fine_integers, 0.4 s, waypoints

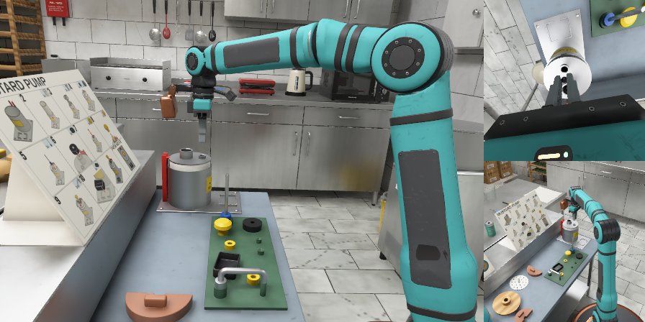R 383 -629 215, 0 0 -100, 33 94 0, 11. Camera 666 336 469, -38 -87 -31, -92 38 5
38335,-62892,21472,-5319,-30960,12,1079

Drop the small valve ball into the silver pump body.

38390,-62928,18280,-5318,-30964,23,822
